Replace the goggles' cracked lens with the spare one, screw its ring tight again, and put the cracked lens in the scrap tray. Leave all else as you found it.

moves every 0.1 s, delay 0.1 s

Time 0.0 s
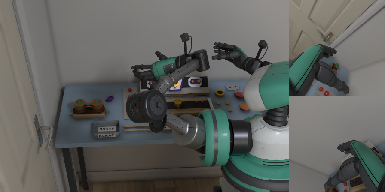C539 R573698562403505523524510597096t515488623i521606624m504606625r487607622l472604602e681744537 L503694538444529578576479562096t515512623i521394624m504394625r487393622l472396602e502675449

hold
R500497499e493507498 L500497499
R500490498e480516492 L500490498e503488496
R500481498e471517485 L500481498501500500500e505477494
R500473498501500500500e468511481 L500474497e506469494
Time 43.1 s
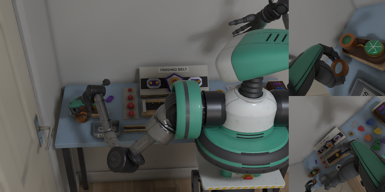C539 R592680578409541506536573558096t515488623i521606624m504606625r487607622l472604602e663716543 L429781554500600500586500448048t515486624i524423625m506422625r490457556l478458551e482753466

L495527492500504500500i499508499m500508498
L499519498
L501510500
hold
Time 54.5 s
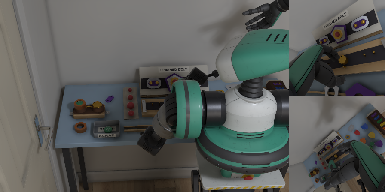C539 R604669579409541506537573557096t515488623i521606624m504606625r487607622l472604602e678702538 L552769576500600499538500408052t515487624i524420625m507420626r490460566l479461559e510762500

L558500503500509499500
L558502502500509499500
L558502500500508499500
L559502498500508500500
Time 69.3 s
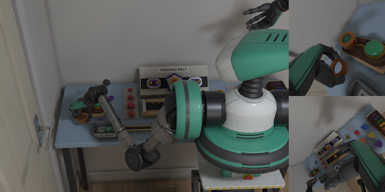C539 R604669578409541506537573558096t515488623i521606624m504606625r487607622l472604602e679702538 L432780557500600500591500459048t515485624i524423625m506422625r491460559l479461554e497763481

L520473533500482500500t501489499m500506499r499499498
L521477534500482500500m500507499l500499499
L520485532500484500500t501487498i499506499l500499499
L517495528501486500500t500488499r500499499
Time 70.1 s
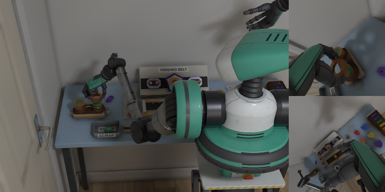C539 R605669579409541506537573558096t515488623i521606624m504606625r487607622l472604602e679702538 L445770579500600500600500501049t515486625i524423625m506422625r490458556l478459551e502756507

L500502500
hold
hold
L499504500
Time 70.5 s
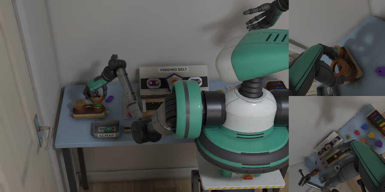C539 R604669579409541506537573558096t515488623i521606624m504606625r487607622l472604602e679702538 L445772579500600500600500501048t515485625i524423625m506422626r490457556l478458551e502756507

L499509501
L499514501
L500514500
L500512500
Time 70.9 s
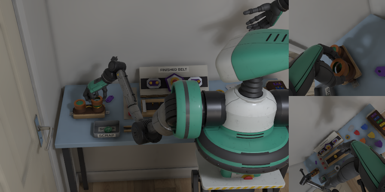C539 R604669579409541506537573558096t515488623i521606624m504606625r487607622l472604602e679702538 L445776579500600500600500501048t515485625i524423625m506422626r490457556l478458551e502756507

L500508500
hold
hold
hold
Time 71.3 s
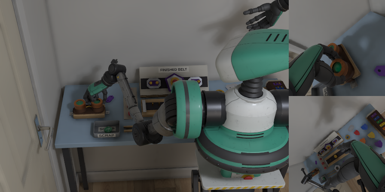C539 R604669579409541506537573558096t515488623i521606624m504606625r487607622l472604602e679702538 L445779579500600500600500501048t515485624i524423625m506421626r490457556l478458551e503757506

L500500499500504500500
L501500499500510500500
L501500499500521500500
L500500499500532500500
L500500499500544500500e483506466
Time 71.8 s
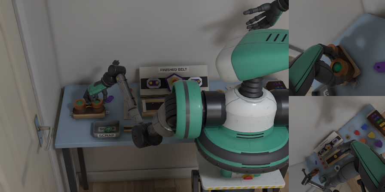C539 R604669579409541506537573558096t515488623i521606624m504606625r487607622l472604602e679702538 L445779579500600500599500488048t516485624i524423625m506421626r490457556l478458551e502759502

L500500499499552500500
L500500499499557500500
L500501499500559499500
L500501499500559499500t498487498m500508498
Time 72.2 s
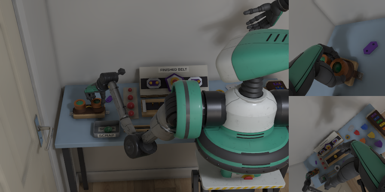C539 R605669578409541506537573558096t515488623i521606624m504606625r487607622l472604602e679702538 L445778579500600499570500429048t516485624i524423625m506421626r490457556l478458551e494760490

L500500499500559499500
L499500499500558500500
L499500499500557499500e475473517
L499500499500550499500t499485498
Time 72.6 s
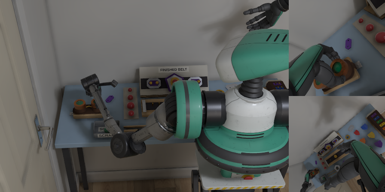C539 R605669578409541506537573558096t515488623i521606624m504606625r487607622l472604602e679702538 L445778579499600499497499400048t516486624i524423625m506422625r490457556l478458551e482752486

L498500500500541499500t499488499i500504500m500506499
L498500500500528500500t500496500i500501500m500502500
L499500500500517500500t500501500i500499500m500499500
L499500500500503500500t499501500i500499500m500499500
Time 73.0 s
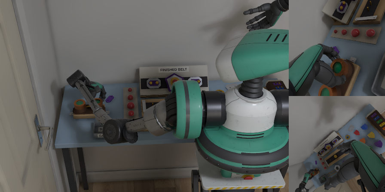C539 R605669578409541506537573558096t515488623i521606624m504606625r487607622l472604602e679702538 L445778578500600500443500418049t517486625i524423625m506422625r490457556l478458551e476743494

L499500500500490499500t498502500i500498500m500498500
L500500500500473499500t499502500i500498500m500497500
L501500500500460500500t499505500i499493500m500494500r500501501l500501501
L501500500500449500500r500501502l500500503
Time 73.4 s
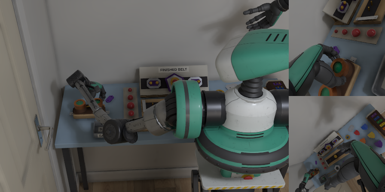C539 R604669579409541506537573558096t515488623i521606624m504606625r487607622l472604602e679702538 L445778579500600500452500412054t516488625i524420625m506419625r490457556l478458551e477745492

L501499500500443500500t499502500r500502506l501502505e525527482
L500499501500440500500i500499500r500501504l500501503
L500499502501439500500r500501506l501502505
L500500502501439501500r500501505
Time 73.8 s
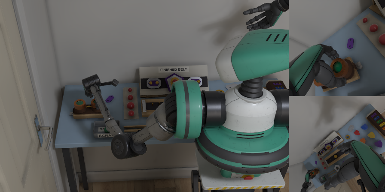C539 R604669578409541506537573558096t515488623i521606624m504606625r487607622l472604602e679702538 L445778578501600500524499403063t515492625i523415626m506415625r490459561l478460555e486755484

L500499501500439501500
L500499501500439500500l500500501
L500499501500439500500l500500501
L500499501499440500500
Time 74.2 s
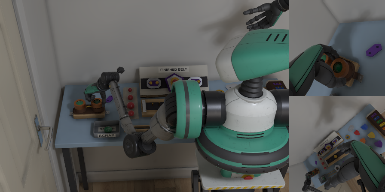C539 R604669578409541506537573558096t515488623i521606624m504606625r487607622l472604602e679702538 L445778579501600501588500453063t515492625i524415626m506414625r490460565l479461559e496760493

L500499501499440500500t500498500i500502500m500503500
L501499501499444500500t500493500i500505500m500505500
L501499501499451500500t500496500m500505500
L501499500499464500500t500496500i500505500m500505500
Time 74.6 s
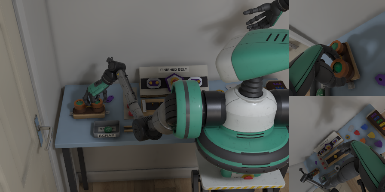C539 R604669579409541506537573558096t515488623i521606624m504606625r487607622l472604602e679702538 L444779579500600501595499532058t515490625i523417626m506417626r490460566l479461560e503753512

L501499500499478500500t500497500i500505500m500505500
L501499499499495500500t500496500m500501500
L501499500499510500500t501494500m500504499
L501500500500527500500t502482497i499509499m500510497r500500498l500499498
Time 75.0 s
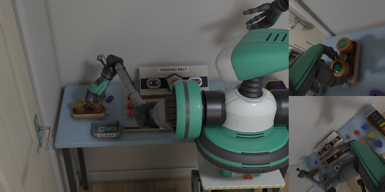C539 R604669579409541506537573558096t515488623i521606624m504606625r487607622l472604602e679702538 L444778579500600500578500562052t515487625i524421626m506420626r490460566l479461560e504746521

L501500500500540500500t502470492i499515497m500516495r500500497l501500497
L501500500500551500500t502469492i499516497m500516495l501499497e490527455
L500500500499557500500t501473493i498514497m500515496r500500497l501499497
L500500500499560500500t501477495i498512498m500513497r500500497
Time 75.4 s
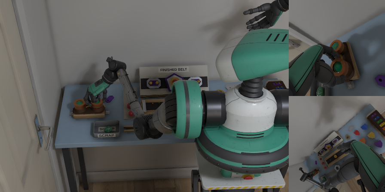C539 R605669579409541506537573558096t515488623i521606624m504606625r487607622l472604602e679702538 L445779579500600500598500517048t516484624i524422625m506421625r490460563l479461557e503755509

R500500500 L500500500500561500500t501480497i498510499m500510498r500500497l500500498
L501500500500561500500t501483497i499508499m500509498r500500497l500500498
L501500499500560500500t500485497i499507499m500508498l500500498
L500501499500560499500t500486498m501507498r500499498l500499498
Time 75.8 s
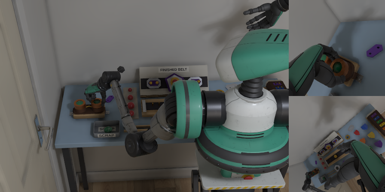C539 R605669578409541506537573558096t515488623i521606624m504606625r487607622l472604602e679702538 L445778579500600499579500439049t515485624i523422625m506421625r491460559l479460554e495760491

L500501499500560499500l500499498
L500501499500561499500t501482497i499508499m501509498r499499498
L499501499500560499500t501479496i499509499m500510498r499499499l500499499
L499501499500556499500t501478496i499510499
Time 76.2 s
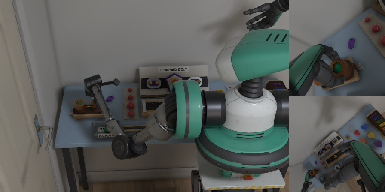C539 R605669578409541506537573558096t515488623i521606624m504606625r487607622l472604602e679702538 L445778579499600500508500400049t515486624i523422625m506421625r490459557l479459552e483753485

L499501499500549500500t501482497i499509499
L499500500500536500500t500494500i500503500m500503500
L500500500499522499500t499501500i500499500m500499500l500501500
L500501500499505499500t499501500i500498500m500498500
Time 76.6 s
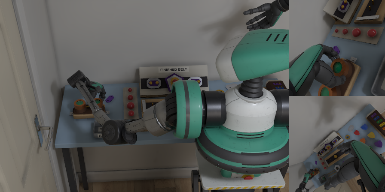C539 R605669579409541506537573558096t515488623i521606624m504606625r487607622l472604602e679702538 L445778578499600501444500417050t516486624i524422625m506421625r490458557l478458551e475742493

L500501500500490500500t499501500i500498500m500497500
L500501500500473500500t499502500i500497500m500497500e510520482
L500500500500460500500t499505500i500495500m500495500r500501501l501500501
L501500500500449500500i500495500r500501504l501502503
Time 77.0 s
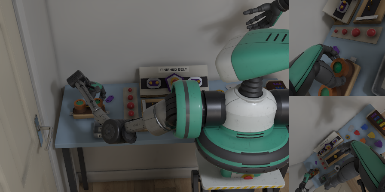C539 R604669579409541506537573558096t515488623i521606624m504606625r487607622l472604602e679702538 L445779579500600500458500409056t515489624i524419625m506418625r490458557l478459551e478747489

L501499501500443500500t500502500l501501505e523527480
L501499501501440500500r500501506
L500499501501439500500l500500502
L500499501500439501500r500500504l500500502
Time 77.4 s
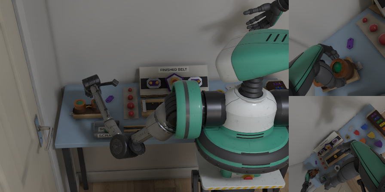C539 R605669578409541506537573558096t515488623i521606624m504606625r487607622l472604602e679702538 L445779579501600500524500403063t515492624i524415625m506415625r490460562l479460556e484754484

L500499501500439501500r500500502
L500499502500439500500r500500502l500500502
L500499501500439500500r500500501
L500499501499439500500
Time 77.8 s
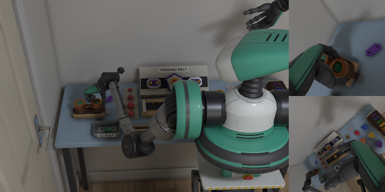C539 R605669578409541506537573558096t515488623i521606624m504606625r487607622l472604602e679702538 L445779579501600501588500453063t515492624i524415625m506414625r490460565l478460558e495759492

L500499501499440500500t500497500i500503500m500503500l501501501
L500499501499444500500t500495500i500505500m500505500
L500498500499451500500t500495500i500505500
L501499500499464500500t500495500i500505500m500505500
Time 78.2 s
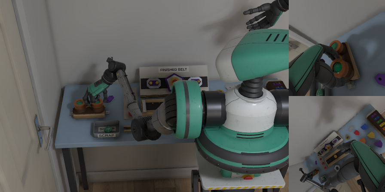C539 R605669579409541506537573558096t515488623i521606624m504606625r487607622l472604602e679702538 L444779579501600501595499532058t515490624i524417625m506417625r490460566l479461559e502753512

L501499500499477500500t500496500i500505500m500505500
L501499500499489500500t500496500i500502500m500502500
Lt501484498i499507499m500507498r500499498l500499498
Lt502472494i498513498m500513497r500500497l501500497
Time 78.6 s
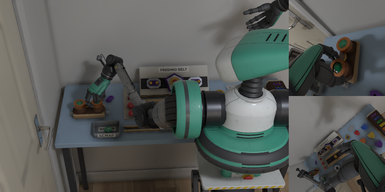C539 R604669579409541506537573558096t515488623i521606624m504606625r487607622l472604602e679702538 L444779579500600500577500564051t515486624i524421625m506420625r490460566l479461559e503746521

Lt502469492i498515497m500515496r500500497l501500497
L501499499i498517497m500517496r500500497l501500497
Lt502474494i499516497m500516496r500500497
Lt501478495i499513498m500513497r500500497l500500498
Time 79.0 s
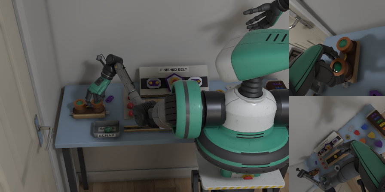C539 R604669579409541506537573557096t515488623i521606624m504606625r487607622l472604602e679702538 L445779579500600500576500564047t515483624i524422625m506421625r490460563l479461556e503746521

L500499500500503500500t500483497i499510499m500510498r500500497l500500498
L500499500500509500500t500486498i499508499m500509499l500499498
L500499500500520500500t500488499i499507500m500507499r500499497l500499498
L500500500500534500500t500490499
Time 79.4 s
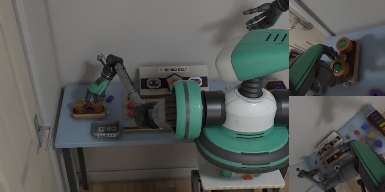C539 R604669579409541506537573558096t515488623i521606624m504606625r487607622l472604602e679702538 L445779579500600500580500561048t515484624i524422625m506421625r490460559l479460553e503747520

L501500500500546500500i499506500l500499499
L501501500500554500500i499505499r500499499l500499499e488525451
L501501499500559500500m500506499l500499499
L501501499499561500500r499499499
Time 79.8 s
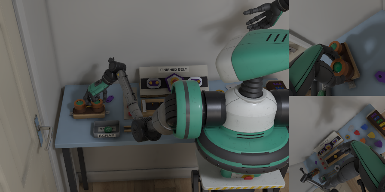C539 R605669578409541506537573558096t515488623i521606624m504606625r487607622l472604602e679702538 L445779579500600500600500497049t515485625i524423626m506421625r490459557l478459551e499758501

L501501499499561500500t501487498i499507499m500507498r499498499
L500501499500560500500t501485498i499508499m500508498
L500502499500560500500t501484497m500509498
L500502499500560499500t500483497i499509499
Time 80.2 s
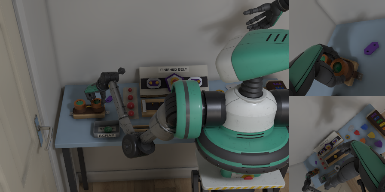C539 R605669578409541506537573558096t515488623i521606624m504606625r487607622l472604602e679702538 L445778579500600499572500431048t516485624i524423625m506421625r490457556l478458551e493759489

L499502499500561499500
L499502499500561499500i499508499
L499502499500558499500
L498502500499552499500
